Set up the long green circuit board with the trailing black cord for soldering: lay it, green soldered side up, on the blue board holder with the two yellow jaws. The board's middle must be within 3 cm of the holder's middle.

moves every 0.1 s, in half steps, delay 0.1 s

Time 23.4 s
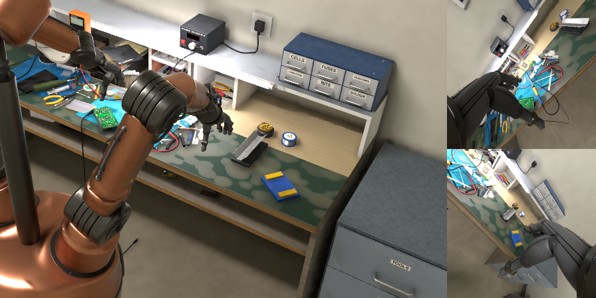C538 R516736570500600501550499586080t513490603i518589604m503590605r489590602e484654484 L439743634501600501450501413081t513510603i518411604m503411605r489410602e377657568

hold
Lm500501500
Li498500500m500516499r500509501
Li496500500m500537488r500536496
Li496500500m501548468r502554473
Li497500500m502537463r502546457
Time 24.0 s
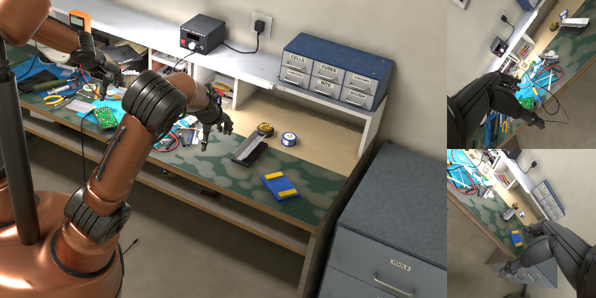C538 R516736570500600501550499586080t513490603i518589604m503590605r489590602e484654484 L439743634501600501450501413074t513510603i515411604m503436600r489432602e377657568

Lm502518471r502523461
Lm501505487
Lm500502494r500501493
Lm500500496r500500495
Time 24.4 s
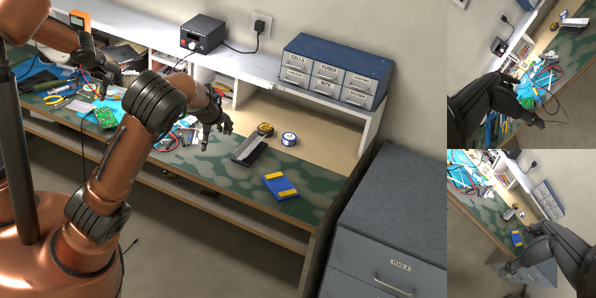C538 R516736570500600501550499586080t513490603i518589604m503590605r489590602e484654484 L439743634501600501450501413061t513510603i513411604m505463566r491467560e377657568

Rm500499500 Lr500499496
Ri498500500m500484499r500491501
Ri496500500m500463488r500464495
Ri496500500m501452468r502446473
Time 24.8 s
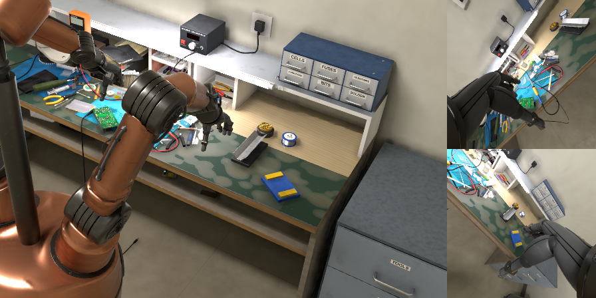C538 R516736570500600501550499586080t513490603i517589604m503581605r489585603e484654484 L439743634501600501450501413061t513511603i513411604m505463563r491466555e377657568

Ri497500500m502463463r502455456
Rm502482471r502478459
Rm501495487r501496477
Rm500498494
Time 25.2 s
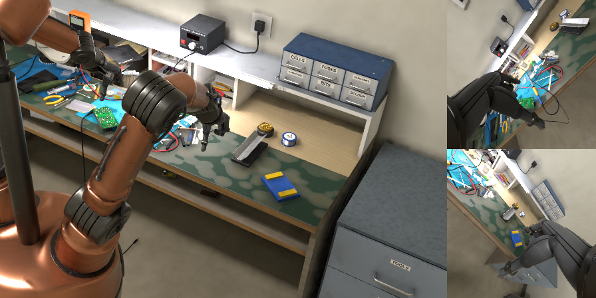C538 R516736570500600501550499586061t513490603i513589604m505537568r491534560e484654484 L439743634501600501450501413061t513511603i513411604m505463563r491466555e377657568

Rm500500496r500500497
R504500495497500495500 L494502513500504500500
R511500491493500490500 L486508533501508502500
R514498488492500484500 L478516558502514503500
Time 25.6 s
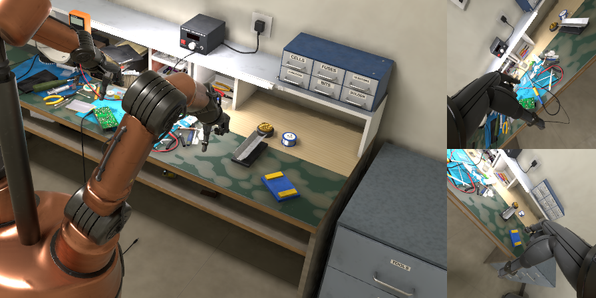C538 R517736570503600499550499586061t513489603i513589604m505537563r491534556e483654484 L438743636500600501448501414061t513511603i513411604m505463563r491466555e377658569

R514498488491500482500 L473524575504520502500
R511500488489498483500 L469526583505526504500
R511500488489498483500 L467528584505528504500
R512500489490500481500 L467530584505530504500
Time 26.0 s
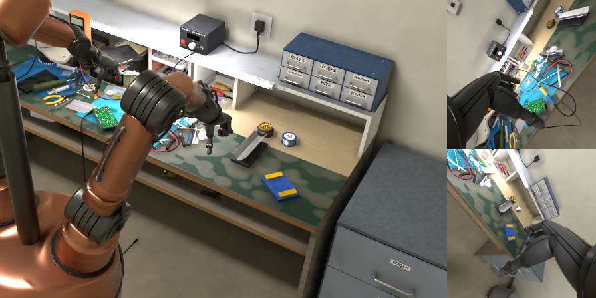C538 R520736567515599492550500587061t513489603i513589604m505537563r491534555e483653483 L432749653497600504435501424061t513511603i513411604m505463563r491466555e373665579

R511500491490500481500 L467532584506532506500
R508500490489500483500 L467534584506532506500
R511500488489500483500 L469536583508530504500
R512500489491500482500 L471534579508526504500
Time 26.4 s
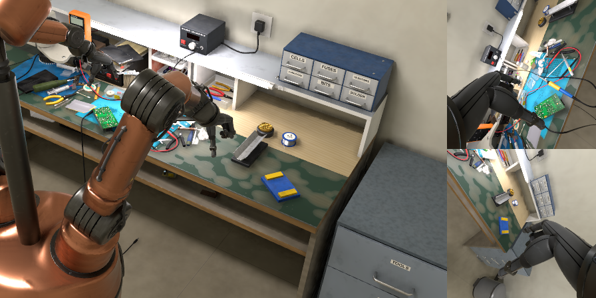C538 R523736564528595484550500587061t513489603i513589604m505537563r491534555e483653484 L424756671495599509420501440061t513511603i513411604m505463563r491466555e365682594

R512500489491500482500 L472532574505524504500
R513500487489498483500 L476530562504518502500
R514502486490498485500 L480524547504512502500
R511502488492500488500 L489512527504508502500
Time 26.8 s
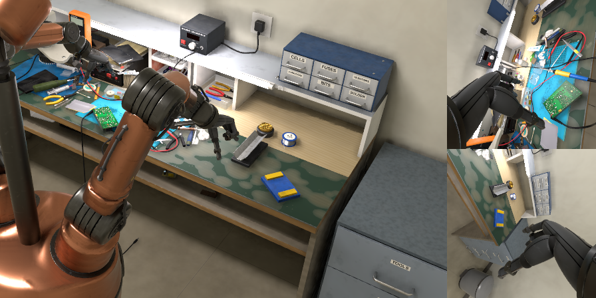C538 R526736561540589477549500587061t513489603i513589604m505537563r491534555e483653486 L418763687494599513412500453061t513511603i513411604m505463563r491466555e364700604

L497504509
hold
hold
L500500500
R500508500e500510500 L500508500e498514501
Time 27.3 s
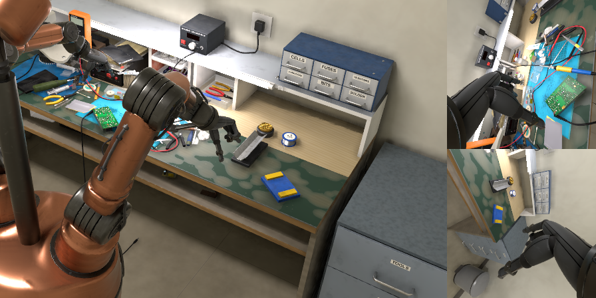C538 R528736560544586475549500587061t513489603i513589604m505537563r491534555e483653486 L417764689493599514410500456061t513511603i513411604m505463563r491466555e366705606

R500524500e500524500 L500524500e498528501
R500538500e500538500 L500540500e500540500
R500548500e502544503 L500548500e501546502
R499552498e502544503 L502550499e500546500
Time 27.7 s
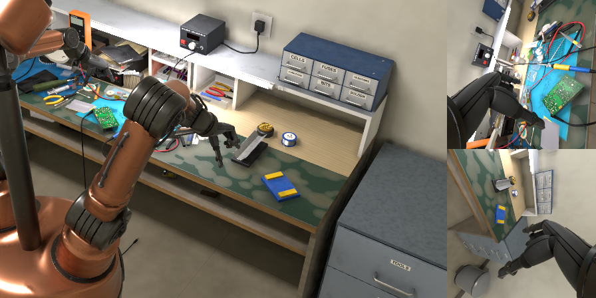C538 R528743560544586475549500587061t513489603i513589604m505537563r491534555e484658486 L417771689493599514410500456061t513511603i513411604m505463563r491466555e366710606

R499546498e501542502 L500546500e500544500
R500538500e499540498 L499538498e500540500
R500540500e500540500 L499538498e500540500
R500542500e500542500 L500540500e500542500
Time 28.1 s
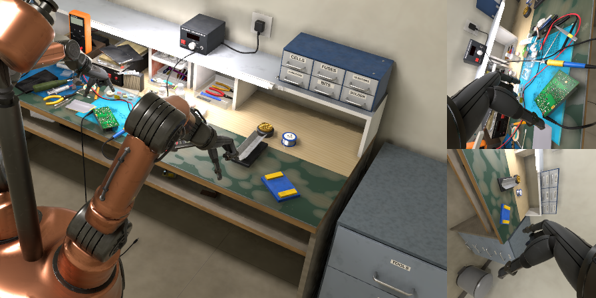C538 R528753560543587475549500587061t513489603i513589604m505537563r491534555e484668487 L417781689493599514410500456061t513511603i513411604m505463563r491466555e365720606

R500540500e499542498 L500542500e500544500
R500532500e498542494 L500532500e502538499
R499518498e497530492 L499518498e502526499
hold
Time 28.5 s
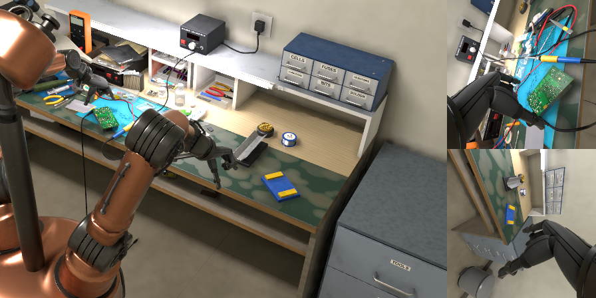C538 R528761560543586475549501587061t513489603i513589604m505537563r491534555e484677487 L417789689493599514410500456061t513511603i513411604m505463563r491466555e366729606

hold
L500500500
hold
hold
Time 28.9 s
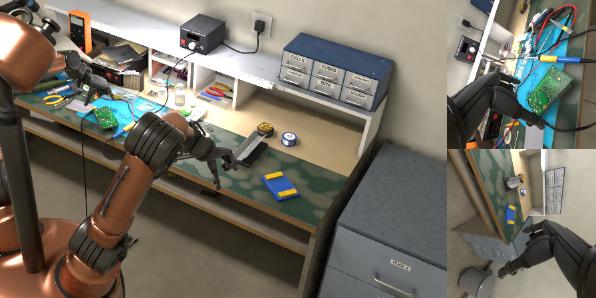C538 R527761560543587475549500587061t513489603i513589604m505537563r491534555e483678486 L417789689493599514410500456061t513511603i513411604m505463563r491466555e365730606

L512516499t500497501i500503501
L523532499t500487503i500512503m500500498r500500499
L521548498t500497501i500503501m500500499r501500500
L512552499t500483503i500516503m500500498r500500499
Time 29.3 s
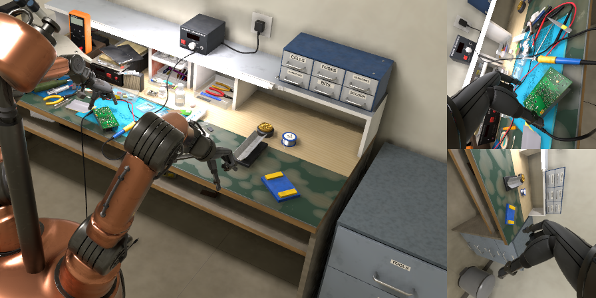C538 R527761560543587475549500587061t513489603i513589604m505537563r491534555e483679486 L421794689493599514410500456052t513505605i513418606m505463562r491466555e367732607

L506546498t500503499i500497499m500500501r500500501
L504536499
R502500499 L500526500
L497516499
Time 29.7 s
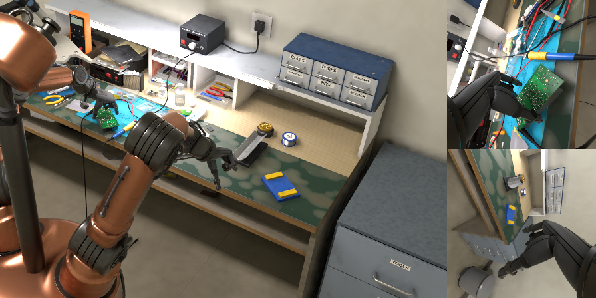C538 R527761560543587475549500587061t513489603i513589604m505537563r491534555e483679486 L422803689493599514410500456050t513504605i513418606m505463562r491466556e368737608

L499508498
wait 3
Lt500494500i500506500
hold
Li500505500
Lt500495500i500505500
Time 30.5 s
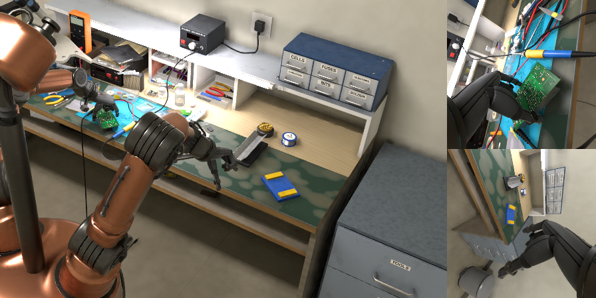C538 R528761560543587475549500587061t513489603i513589604m505537563r491534555e483679486 L422805689493599514410500456046t513501605i513421605m505463562r491466556e368738608

Lt500495500i500506500
Lt500495500
Lt500495500i500505500
Lt500501500i500505500
Lt500495500i500506500
Lt501482499i501518498m500500498r500500498
Lt502469496i502528495m500500497
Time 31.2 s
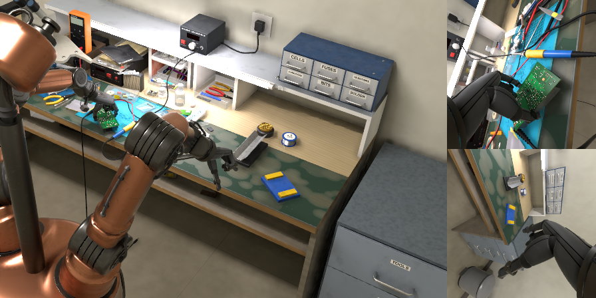C538 R528761560543587475549500587061t513489603i513589604m505537563r491534555e483679486 L422805689493599514410500456038t513497604i513429605m505463562r491466556e368738608

Lt502467494i503531493r500500497
Lt502466493i503532492m500500497
Lm500500497r500500498
Lr500500498
Lm500500497r500500498
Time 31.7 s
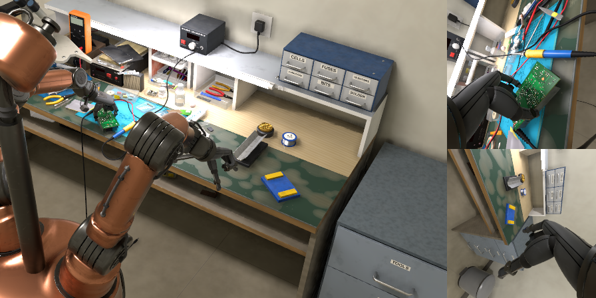C538 R528761560543587475549500587061t513489603i513589604m505537563r491534555e483679486 L422805689493599514410500456035t513494605i513430605m505463558r491466553e368738608

hold
Lm500500498r500500498
Lm500500498r500500498
L500498500
L500496500m500499498r500499498
hold
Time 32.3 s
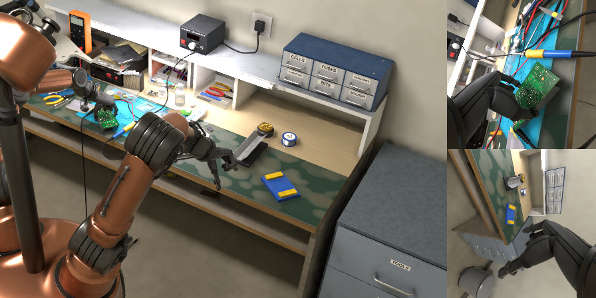C538 R528761560543587475549500587061t513489603i513589604m505537563r491534555e483679486 L422805689493599514410500456035t513494605i513430605m505463554r491466549e368738608

hold
hold
L500488500t501467493r500499499
L500474500
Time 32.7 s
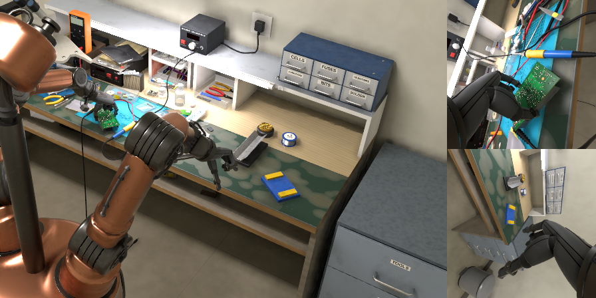C538 R528761560543587475549500587061t513489603i513589604m505537563r491534555e483679486 L422805689493599514410500456035t513494605i513430605m505462553r491465548e368738608

L499454498
L496440491
L483430468498498501500
L469430442498494501500
